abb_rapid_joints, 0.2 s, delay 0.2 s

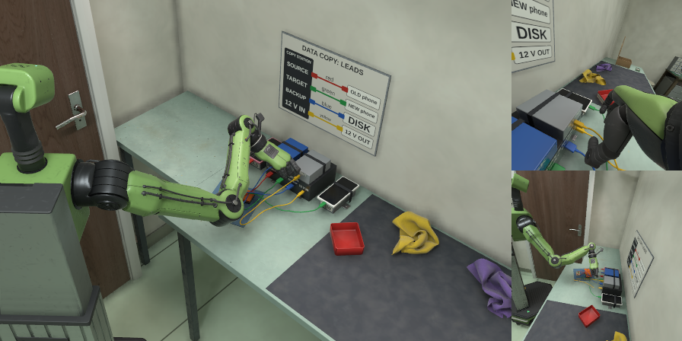R joints 24 52 86 -113 111, 443 -622 133, 23 -29 -93, -62 -78 9, 32, tips 16 15 108, 16 79 109, 7 44 74, -10 40 66. Torso joints 651. Base. Camera -938 -543 1305, 76 1 -65, 2 -100 1
MoveAbsJ [23.9,51.8,86.0,-112.8,110.8], vmax, fine, tool0;
g_MoveTo 31.8;
Set_thumb [15.5,14.9,108.5];
Set_index [15.6,79.3,108.9];
Set_middle [6.6,44.0,73.9];
Set_ring [-9.9,40.3,66.0];
Set_torso [651.4];
Set_base [0.0,0.0,0.0];

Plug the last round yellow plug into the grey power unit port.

MoveAbsJ [-0.6,64.0,115.6,-112.6,133.2], vmax, fine, tool0;
Set_thumb [15.0,15.1,108.0];
Set_index [15.7,78.9,108.4];
Set_middle [6.6,44.0,74.1];
Set_ring [-9.9,40.6,65.4];
Set_base [0.1,0.0,0.0];
